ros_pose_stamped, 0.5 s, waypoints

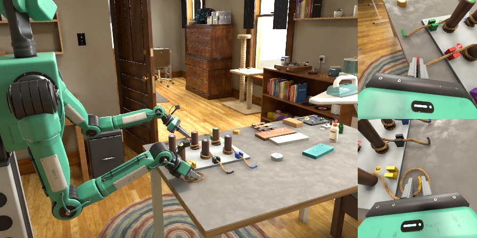R 600 -177 815, 73 15 -67, 20 -98 0, 22. L 754 248 820, 66 -40 -64, -51 -86 0, 6. Base. Camera 145 -1182 1420, 35 89 -31, 93 -37 -3
right_pose: {position: {x: 0.5999, y: -0.1771, z: 0.8155}, orientation: {x: -0.909, y: -0.092, z: -0.403, w: 0.040}}
right_gripper: {position: 0.0218}
left_pose: {position: {x: 0.7544, y: 0.2481, z: 0.8196}, orientation: {x: 0.872, y: -0.240, z: 0.412, w: 0.113}}
left_gripper: {position: 0.0060}
base: {forward: 0.0000, left: 0.0000, turn_left: 0.000}

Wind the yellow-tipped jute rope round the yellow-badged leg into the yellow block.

right_pose: {position: {x: 0.6006, y: -0.1753, z: 0.8155}, orientation: {x: -0.909, y: -0.091, z: -0.405, w: 0.038}}
right_gripper: {position: 0.0000}
left_pose: {position: {x: 0.7552, y: 0.2499, z: 0.8216}, orientation: {x: 0.872, y: -0.241, z: 0.411, w: 0.111}}
left_gripper: {position: 0.0220}
base: {forward: 0.0002, left: 0.0001, turn_left: 0.000}
